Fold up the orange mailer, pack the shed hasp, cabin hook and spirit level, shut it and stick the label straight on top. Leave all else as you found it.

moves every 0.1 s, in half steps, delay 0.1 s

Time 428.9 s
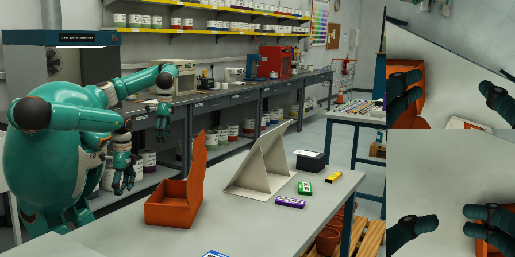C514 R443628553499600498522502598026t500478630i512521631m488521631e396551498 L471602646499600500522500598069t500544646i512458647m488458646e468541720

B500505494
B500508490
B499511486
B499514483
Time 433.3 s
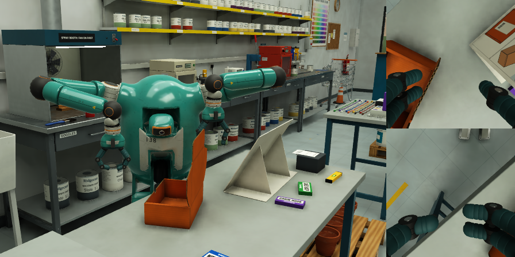C514 R424628610497600500597502523026t500478630i512521631m488521631e354551627 L520602625500600501597500523069t500544646i512458647m488457646e586541660

L507464507
L523432513500496500500
L543426511500484500500
L560438501500470500500
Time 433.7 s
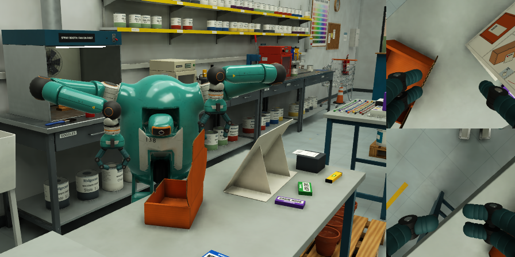C514 R424628610498600500597502523026t500478630i512521631m488521631e354551627 L523593627500600501597500526069t500544646i512458647m488457646e587539664

L580454489500456498500
L591470480500446498500
L595480475500442498500
L599482475500442498500
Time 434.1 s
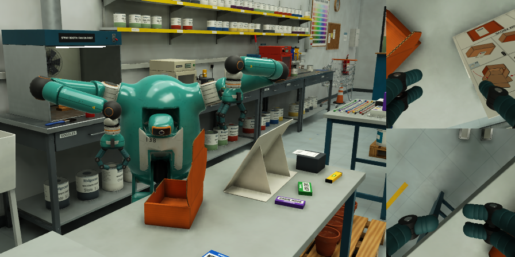C514 R424628610498600500597502523026t500478630i512521631m488521631e354551627 L541583625499600501582500558069t500544646i512458647m488457646e592537676

L599486475498446498500
L597490475498450498500
L597498475500460498500e505500523
L599506475500470498500
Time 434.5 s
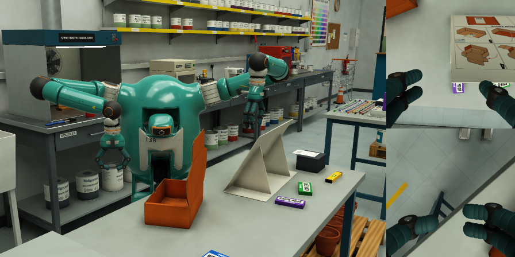C514 R424628610498600500597502523026t500478630i512521631m488521631e354551627 L563581619499600501553500585069t500544646i512458647m488457646e595539684

L597512477498480498500
L593524478498490498500
L585540479498496498500
L576558483
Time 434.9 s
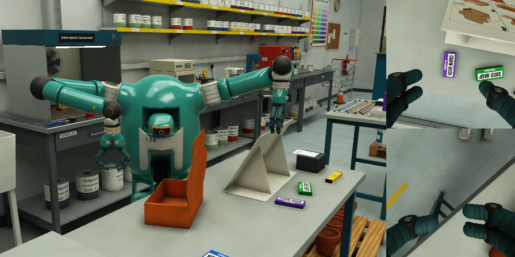C514 R424628610498600500597502523026t500478630i512521631m488521631e354551627 L587586613500600500541500591069t500544646i512458647m488457646e596541686

L556574486
L535584490500500500500
L517590496
L506592499
